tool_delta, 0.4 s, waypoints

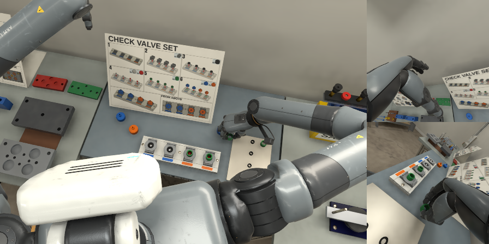R 172 974 394, 0 100 -1, -99 0 12, 15, tips 17 29 123, 25 61 125, 6 60 124, -13 41 60. L -243 526 562, 0 100 0, 21 0 -98, 96, tips 17 13 122, 29 -106 123, 6 -107 125, -18 -107 121. Camera 1032, 0 91 42, 100 0 0

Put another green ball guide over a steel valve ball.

R529588488500500505485t501508498i500496499m500497499r500501497 L500500500
